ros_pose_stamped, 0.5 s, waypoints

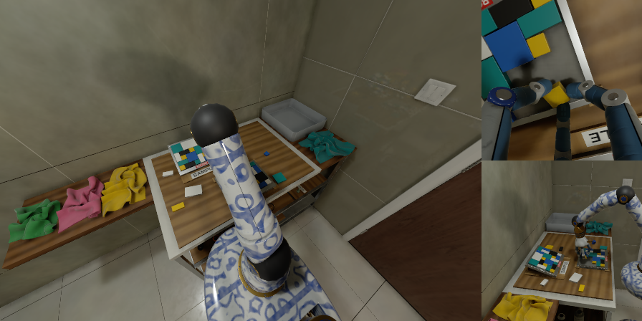R 465 -64 73, -21 0 -98, 76 62 -17, 22, tips 0 -22 147, 12 7 144, -17 12 147. Base. Head -30 48. Camera 9 112 710, 58 -34 -74, -50 -87 0
pose: {position: {x: 0.4651, y: -0.0638, z: 0.0727}, orientation: {x: -0.430, y: -0.896, z: 0.048, w: 0.095}}
gripper: {position: 0.0217}
thumb: {thumb_x: 0.0000, thumb_y: -0.0218, thumb_z: 0.1473}
index: {index_x: 0.0122, index_y: 0.0073, index_z: 0.1444}
middle: {middle_x: -0.0166, middle_y: 0.0122, middle_z: 0.1473}
base: {forward: 0.0000, left: 0.0000, turn_left: 0.000}
head: {pan: -0.524, tilt: 0.832}

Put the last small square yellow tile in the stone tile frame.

pose: {position: {x: 0.4313, y: -0.1225, z: 0.0621}, orientation: {x: -0.486, y: -0.864, z: 0.069, w: 0.113}}
gripper: {position: 0.0071}
thumb: {thumb_x: 0.0000, thumb_y: -0.0154, thumb_z: 0.1449}
index: {index_x: 0.0121, index_y: 0.0073, index_z: 0.1444}
middle: {middle_x: -0.0110, middle_y: 0.0041, middle_z: 0.1442}
head: {pan: -0.521, tilt: 0.832}
